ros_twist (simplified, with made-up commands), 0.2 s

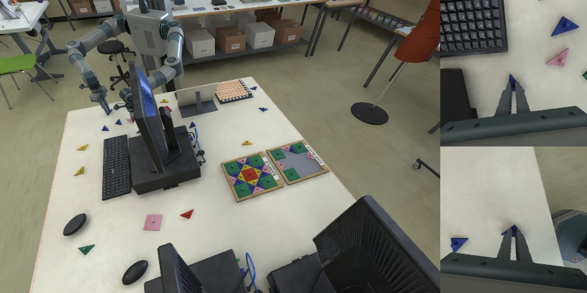R 691 -43 24, 0 0 -100, -98 -19 0, 11. L 773 292 24, 0 0 -100, -74 -67 0, 10. Base. Camera 1495 1095 959, -61 -21 -76, -33 94 0

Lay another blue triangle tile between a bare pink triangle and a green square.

right_twist: {linear: {x: -0.020, y: -0.005, z: 0.148}, angular: {x: 0.02, y: -0.02, z: -0.13}}
right_gripper: {position: 0.007}
left_twist: {linear: {x: -0.029, y: -0.001, z: 0.168}, angular: {x: 0.00, y: 0.00, z: 0.00}}
left_gripper: {position: 0.007}
cmd_vel: {linear: {x: 0.000, y: 0.000}, angular: {z: 0.00}}
